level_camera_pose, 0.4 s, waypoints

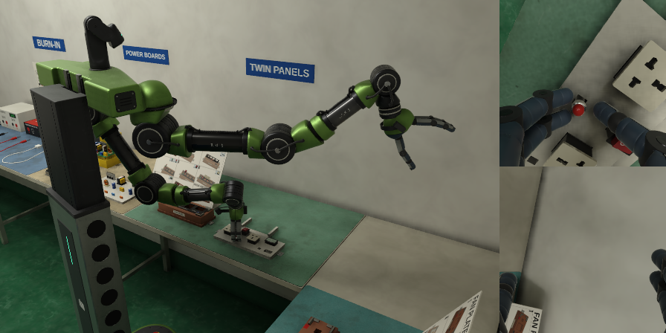R 498 464 1159, 81 58 -11, 58 -81 -8, 126, tips 0 -75 146, 12 73 146, -12 74 147. L -73 977 1512, 0 100 -5, 8 5 100, 20, tips 0 19 145, 12 -18 147, -12 -18 146. Base. Camera 1831, -1 41 91, 100 2 0
R625616540581558489558419492126t500500500i500500500m500500500 L482744628500600495508505600020t500500500i500500500m500500500 B500500500

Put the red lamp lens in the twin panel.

L482744628500600495508505600005t500491500i500508500m500507501
